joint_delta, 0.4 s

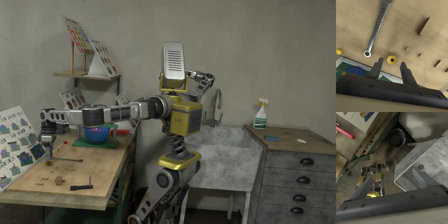R joints 3 115 22 116 -57 99 -147, 308 -349 298, 0 0 -100, 0 -100 0, 110. L joints 80 85 -89 85 -90 81 -134, 377 541 59, 0 0 -100, -73 69 0, 47. Torso joints 415. Base. Camera -757 1244 580, 54 -82 -20, -82 -56 9

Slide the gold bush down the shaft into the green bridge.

L497499499498500496499500 B500500500
